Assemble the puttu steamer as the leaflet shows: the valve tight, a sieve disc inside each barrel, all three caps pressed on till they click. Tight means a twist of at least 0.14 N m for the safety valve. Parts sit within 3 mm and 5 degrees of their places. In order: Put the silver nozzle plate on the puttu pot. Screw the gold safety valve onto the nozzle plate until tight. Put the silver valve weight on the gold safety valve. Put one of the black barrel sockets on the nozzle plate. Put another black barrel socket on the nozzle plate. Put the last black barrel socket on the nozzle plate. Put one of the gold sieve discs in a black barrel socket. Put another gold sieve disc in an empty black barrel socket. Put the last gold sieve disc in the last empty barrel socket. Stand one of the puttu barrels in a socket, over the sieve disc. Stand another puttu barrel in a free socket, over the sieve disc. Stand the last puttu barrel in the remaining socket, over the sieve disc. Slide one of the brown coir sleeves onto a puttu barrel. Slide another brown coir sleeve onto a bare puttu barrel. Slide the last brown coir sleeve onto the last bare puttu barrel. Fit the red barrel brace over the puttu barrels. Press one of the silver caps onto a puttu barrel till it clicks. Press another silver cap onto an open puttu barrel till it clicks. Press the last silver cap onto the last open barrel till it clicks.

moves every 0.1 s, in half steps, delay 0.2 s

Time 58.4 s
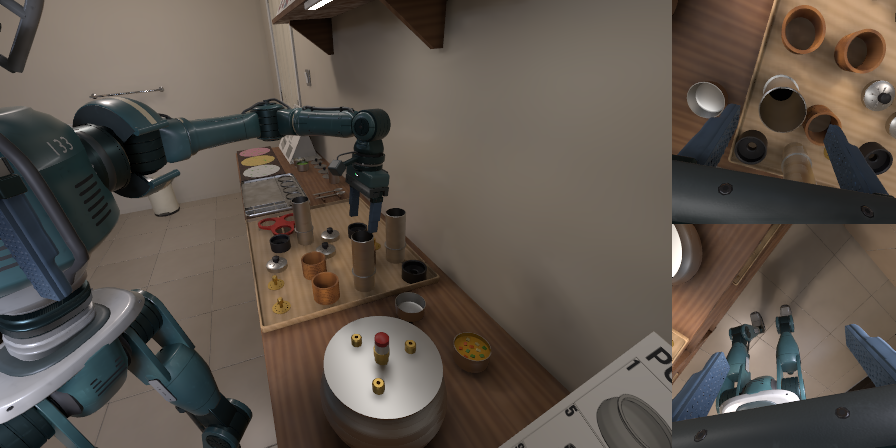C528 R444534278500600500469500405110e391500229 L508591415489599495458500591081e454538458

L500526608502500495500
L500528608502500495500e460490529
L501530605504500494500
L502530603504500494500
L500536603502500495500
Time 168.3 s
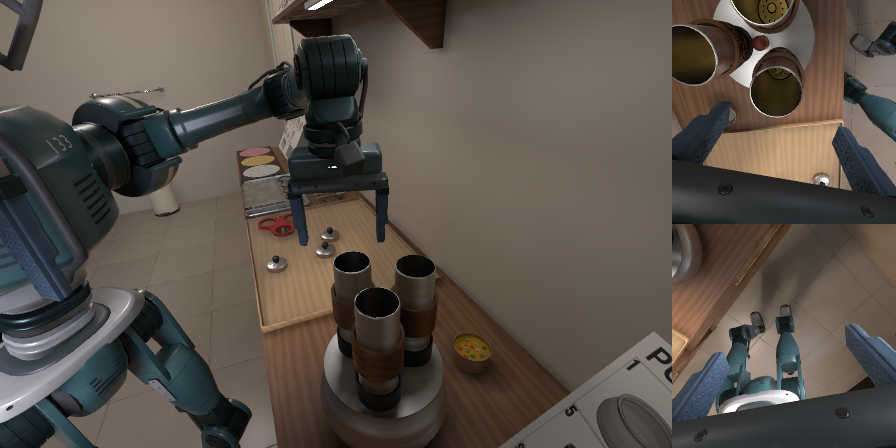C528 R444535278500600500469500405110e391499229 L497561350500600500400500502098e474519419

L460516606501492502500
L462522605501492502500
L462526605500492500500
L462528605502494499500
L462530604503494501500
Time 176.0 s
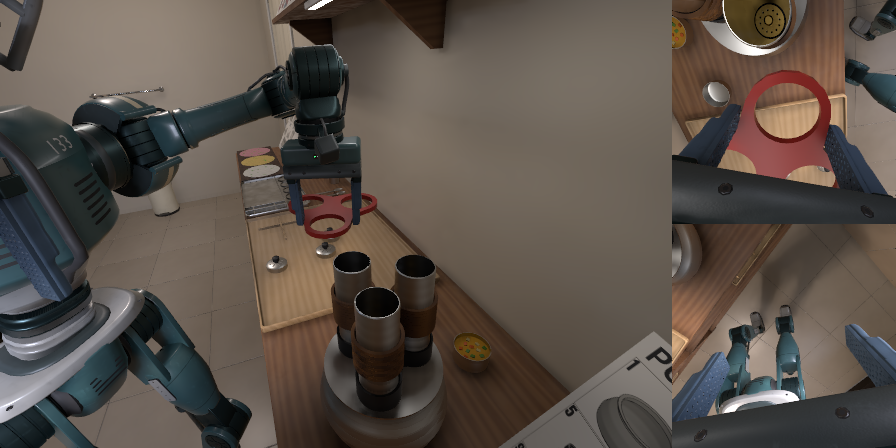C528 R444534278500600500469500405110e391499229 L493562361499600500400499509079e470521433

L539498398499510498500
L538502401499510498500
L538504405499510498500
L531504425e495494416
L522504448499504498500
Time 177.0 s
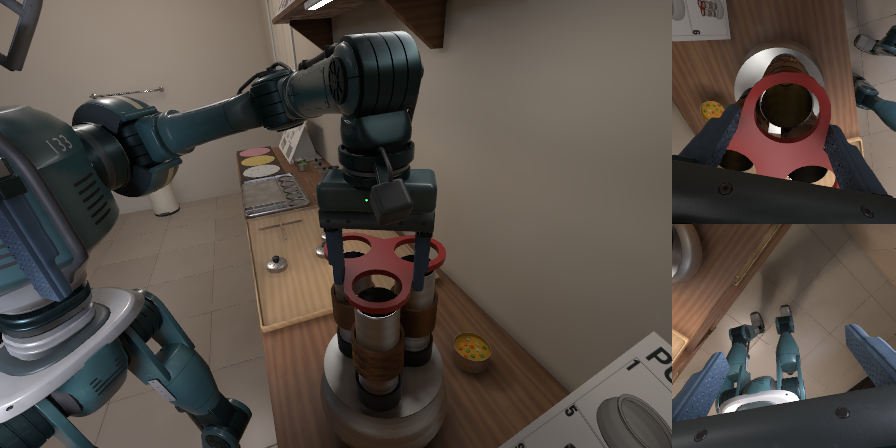C528 R444535278500600500469500405110e391499229 L508562324500600500402500520079e475518390

hold
L501512502
L499524503
L499528503
L500526500
L500532500501500502500
L500540500
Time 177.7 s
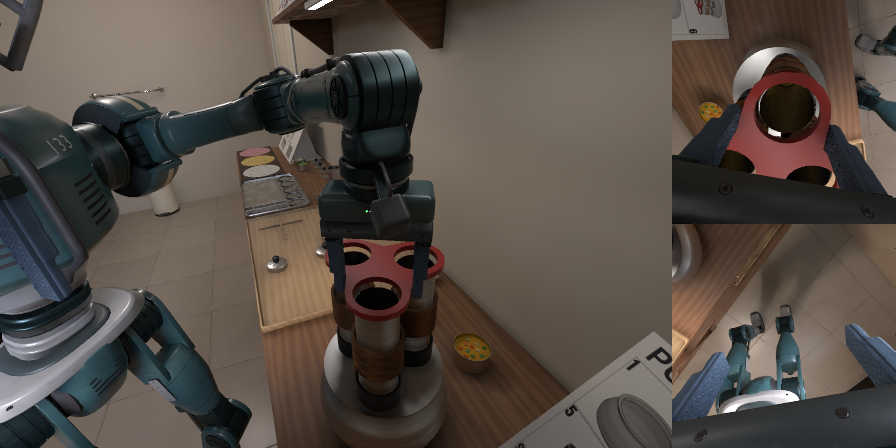C528 R444535278500600500469500405110e391499229 L508566325500600500402500520079e476521391

L500544500
L500544500
L500534500
L500522500
L500510500
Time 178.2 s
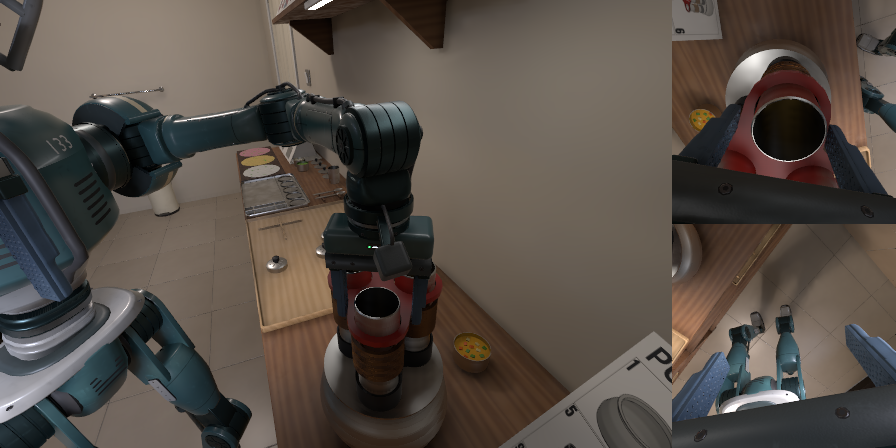C528 R444535278500600500469500405110e391499229 L508576325499600500402499520079e477526392

hold
hold
L500502500500500500511
hold
hold
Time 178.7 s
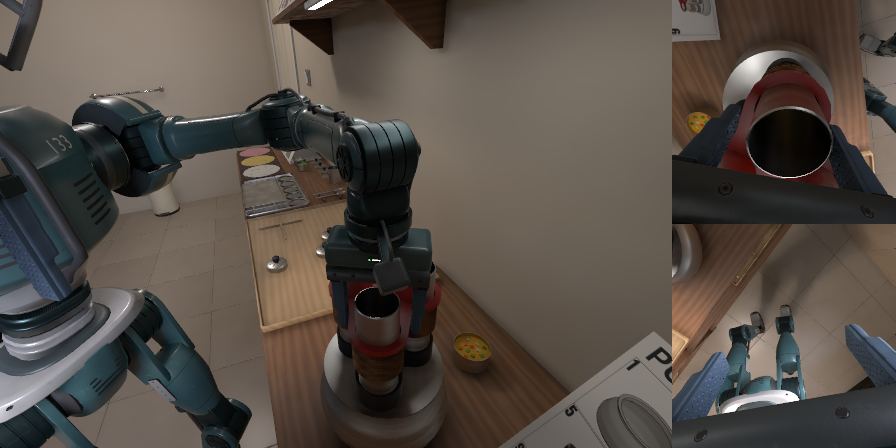C528 R444534278500600500469500405110e391499229 L508579325500600500402500520079e477528392

hold
hold
hold
L500480500
L500458500e498472494
L500428500e494454491
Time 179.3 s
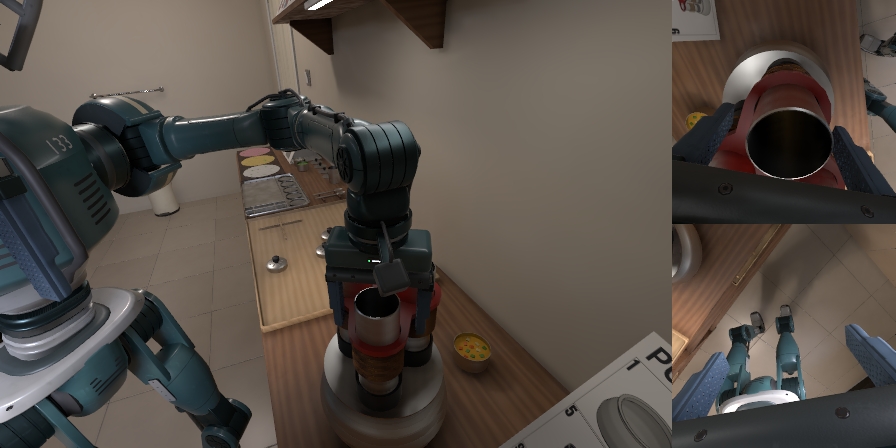C528 R444535278500600500469500405110e391499229 L508579325500600500402500520090e477528392

L499406503
L497400519
L494416539502500499460
L488460567502502499460
L482504591500502500460
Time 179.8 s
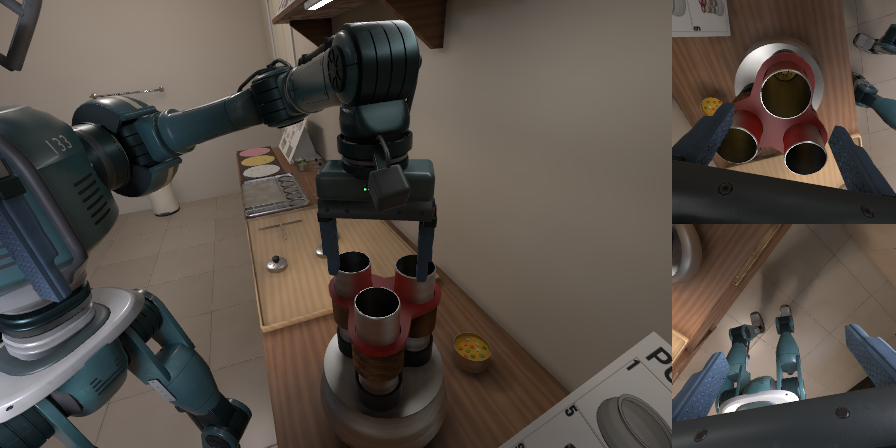C528 R444535278500600500469500405110e391499229 L508557327500600500402500520090e476517392

L480528602501502502460
L480534602501502502464e492518609
L480538602e483516608
L480540601
L480544601
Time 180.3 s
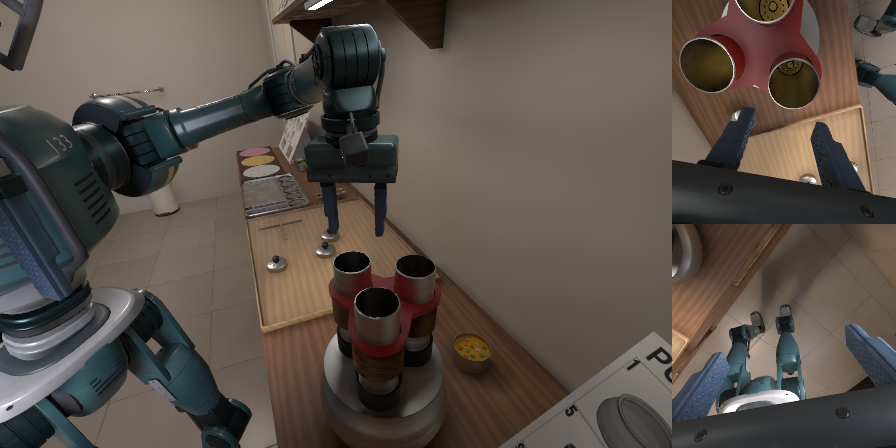C528 R444534278500600500469500405110e391499229 L503560352500600500402500522050e475518416

L481544598501502502500
L480544596
L479546594
L481548594500502500500
L481552594
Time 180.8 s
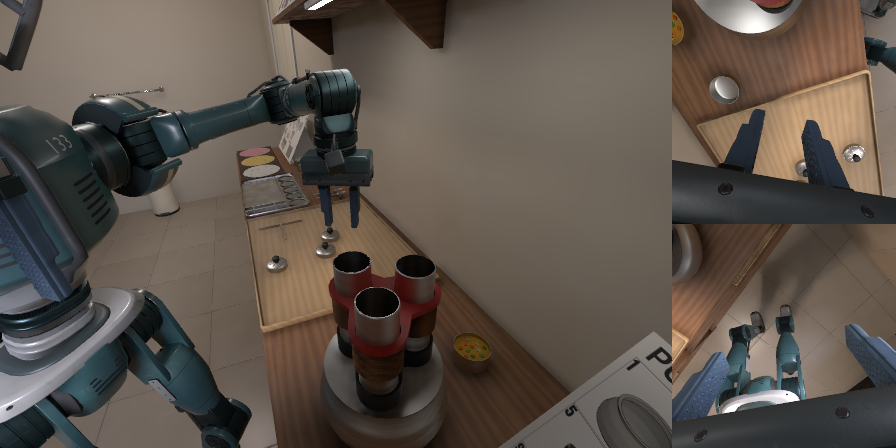C528 R444535278500600500469500405110e391499229 L497571378500600500403500523037e466525442

L480554592
L482554589
L482556591501502502500
L482558589
L483558586
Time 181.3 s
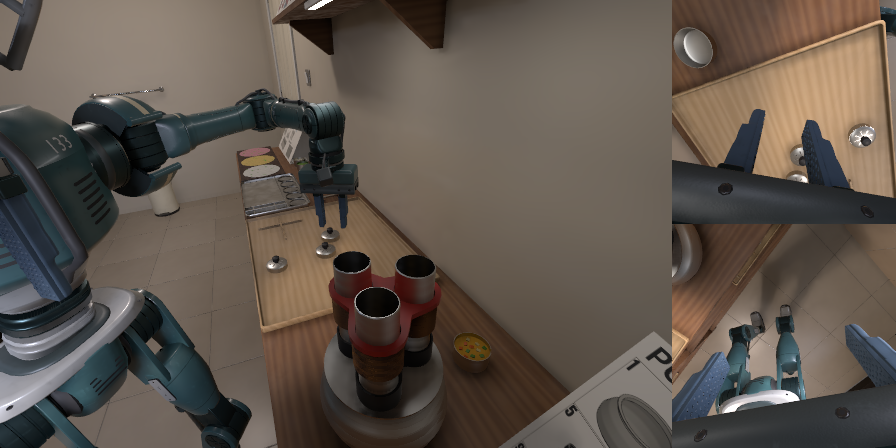C528 R444535278500600500469500405110e391499229 L491586403500600500403500524037e450532462

L483560586500502500500
L483562586
L483562586
L482564585500500500500
L483564582
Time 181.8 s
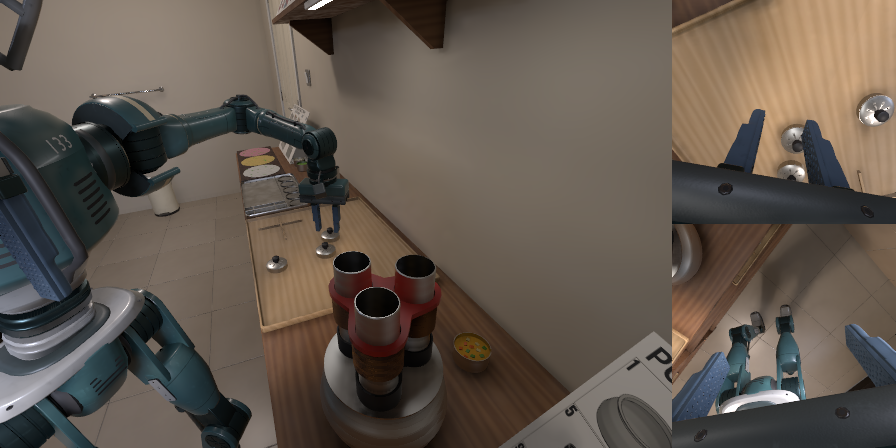C528 R444535278500600500469500405110e391499229 L486602426500600500403500525037e432535473

L484566579500502500500
L485562575
Re500500500 L488550561e479504506
L492536544
L498516522
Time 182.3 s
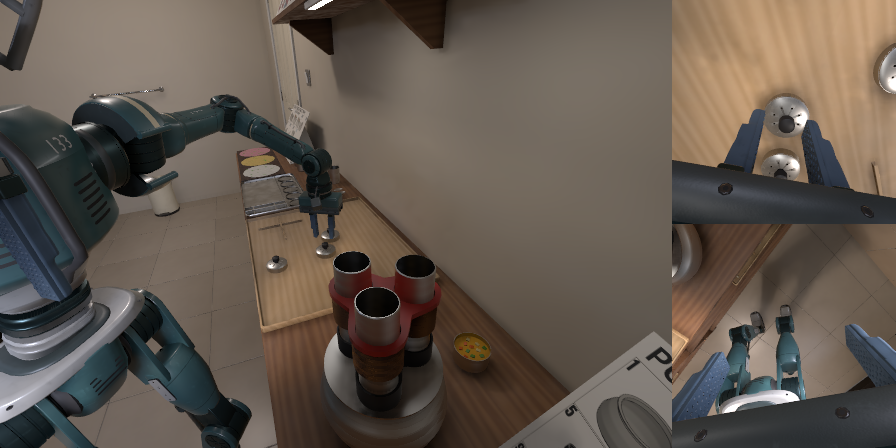C528 R444535278500600500469500405110e391499229 L482618446500600500403500526037e421534477

L497506508500500500500
hold
hold
L503520501
L505538502
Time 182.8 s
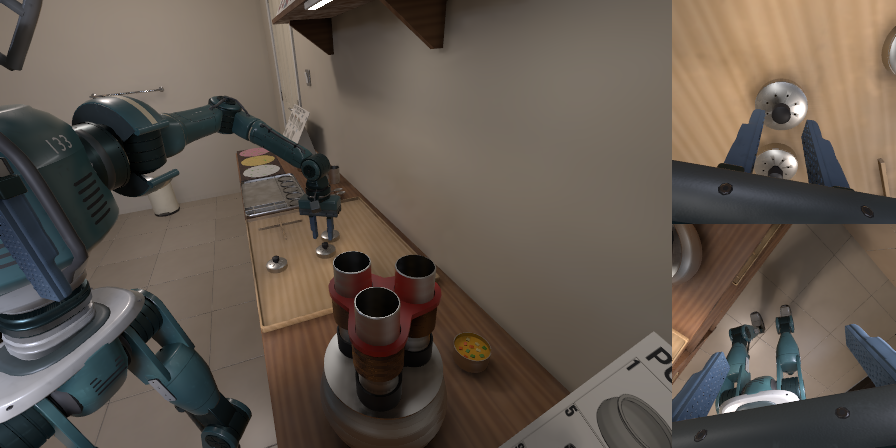C528 R444535278500600500469500405110e391499229 L481623452500600500403500526037e419535477

L504544500
L502538499
L498522501
L498508501
hold
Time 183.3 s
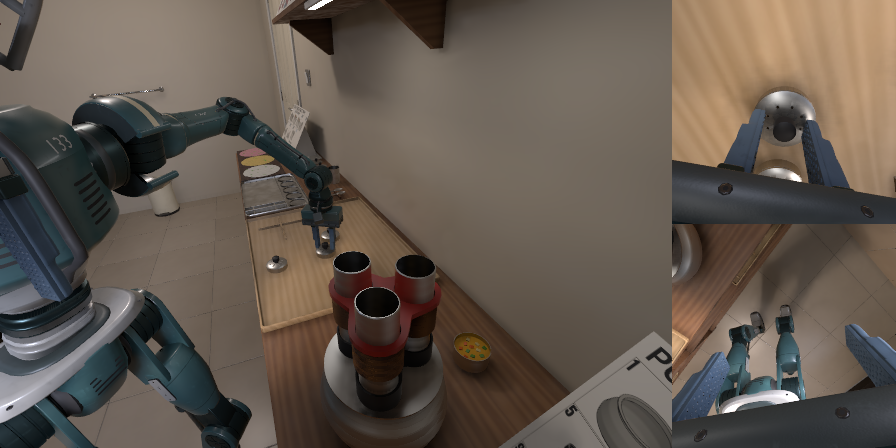C528 R444535278500600500469500405110e391499229 L481631452500600500403500526037e423536476

hold
L502500499498500501464
hold
L500500500500500500500
hold
hold
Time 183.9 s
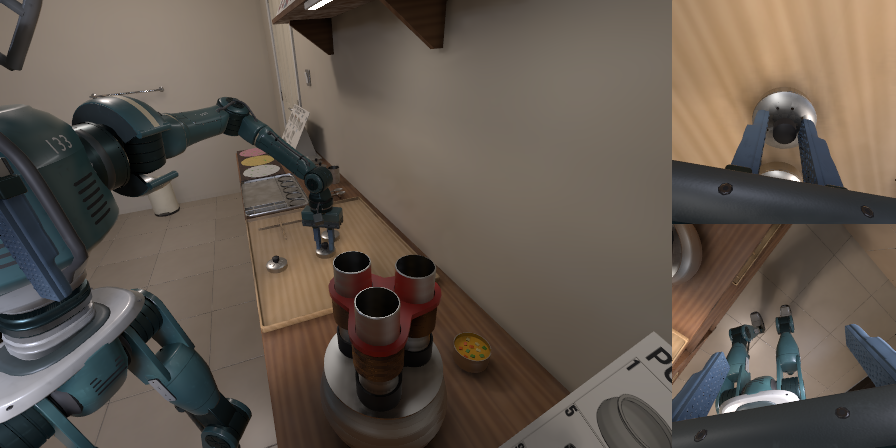C528 R444535278500600500469500405110e391499229 L481632452500600500403500526025e424536476

hold
L500496500
L500478500
L501454497
L503426490
L506406478
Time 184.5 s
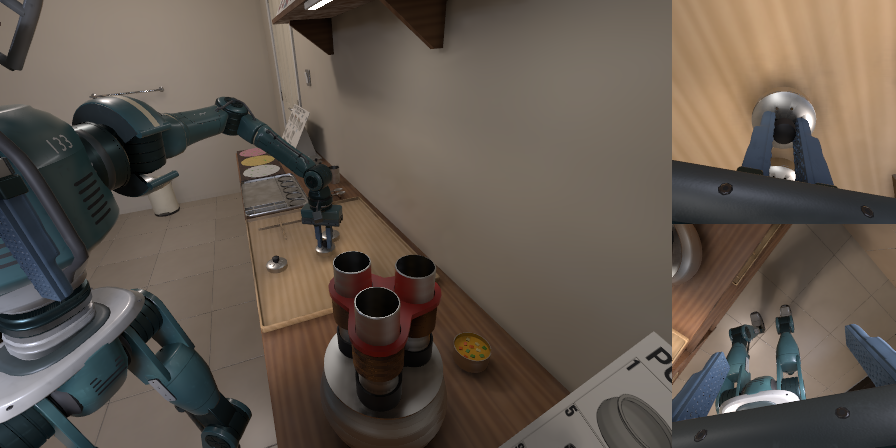C528 R444535278500600500469500405110e391499229 L481629452500600500403500526019e423536476

L509406453
L511416431
L513424419
L514426415
L515430412500500500500
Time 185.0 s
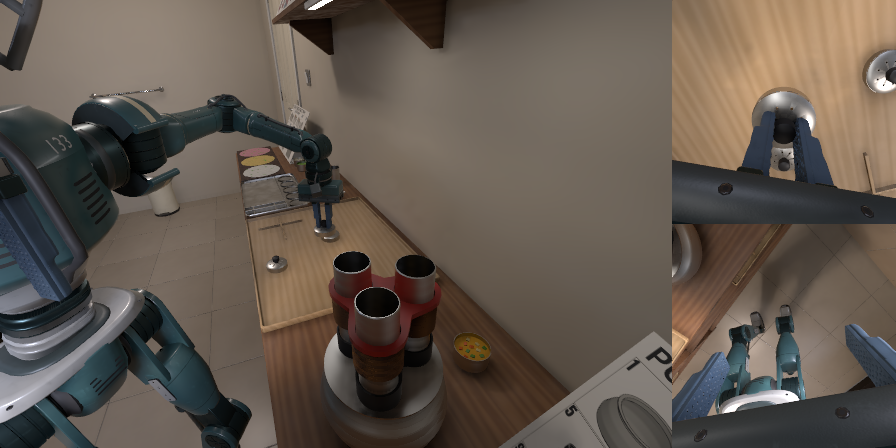C528 R444535278500600500469500405110e391499229 L483606441500600500403500526019e420534477

L515432412
L516434410
L515436408500500500500
Re500500500 L515438408e575482455
L515440408
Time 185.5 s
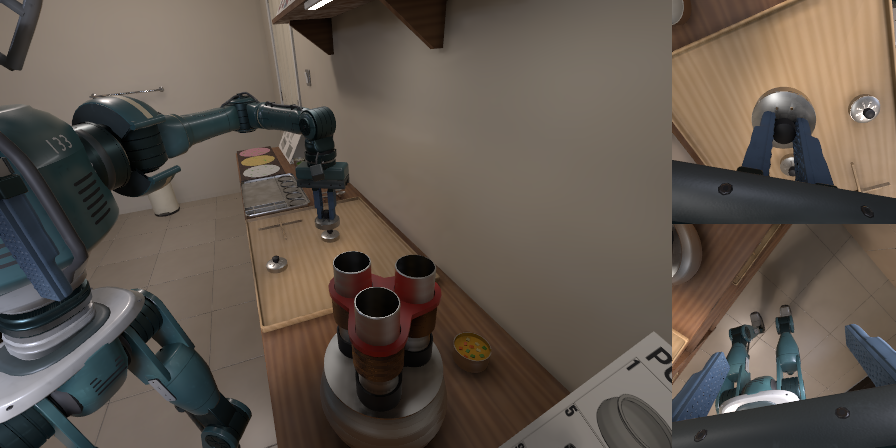C528 R444535278500600500469500405110e391499229 L488587417500600500403500526019e434534472

L516442405500500500500
L515446402
L517448401
L517452401
L518454398e559470414
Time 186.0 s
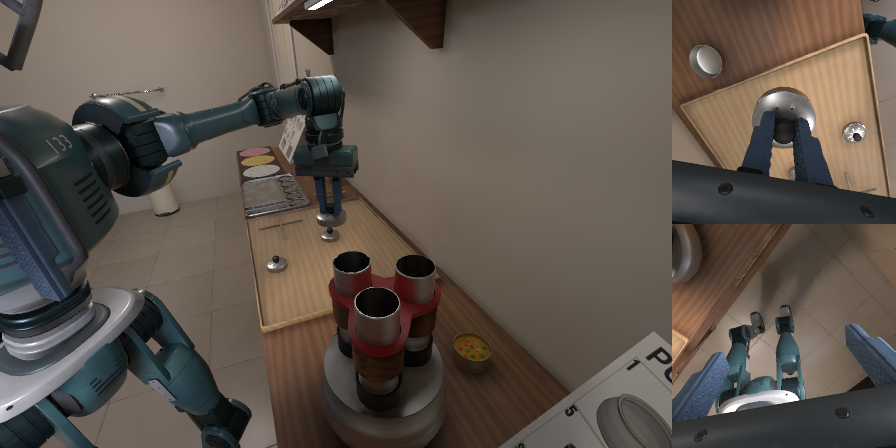C528 R444535278500600500469500405110e391499229 L492571391500600500403500526019e455529457

L517456396e551466411
L517462396e543466408
L516464395
L517468396
L516472399
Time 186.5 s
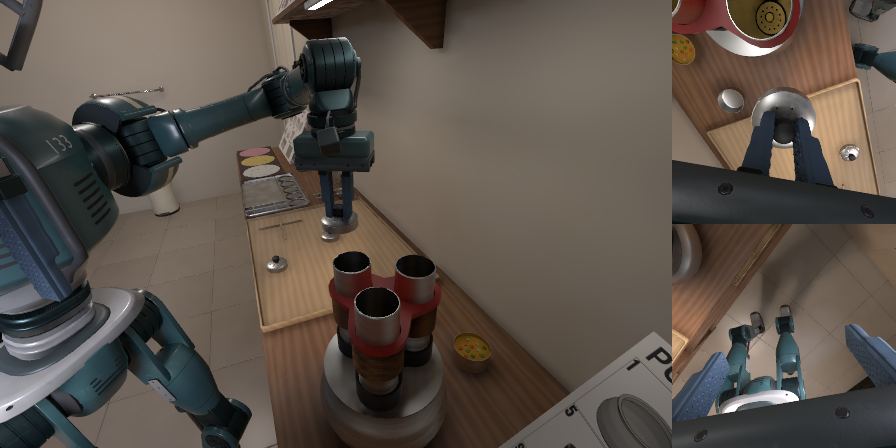C528 R444535278500600500469500405110e391499229 L497560364499600500404499526019e470521434

L513480419499500498500
L510486444
L506492472
hold
L500500500
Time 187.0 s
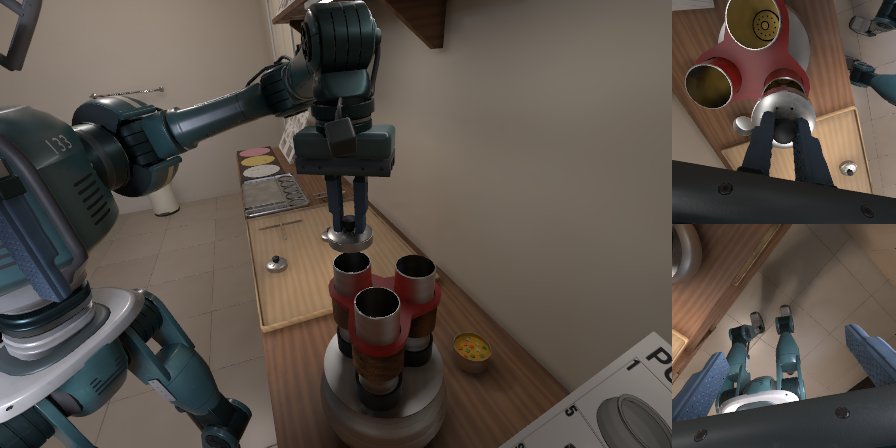C528 R444535278500600500469500405110e391499229 L501554343499600500403499526019e475517411

hold
L500504500
L498516501
L498528501
L498536501
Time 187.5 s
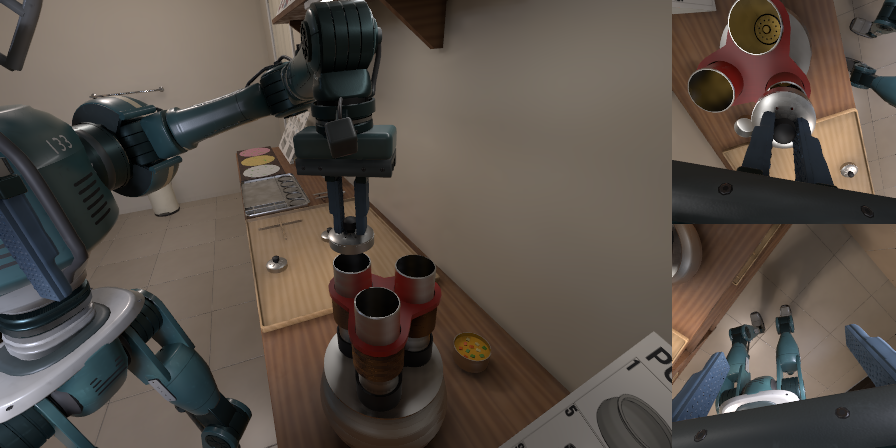C528 R444535278500600500469500405110e391499229 L501554342500600500403500526019e476517410

L500540500
L500534500
L500528500e501504502
L500524500
L500522500
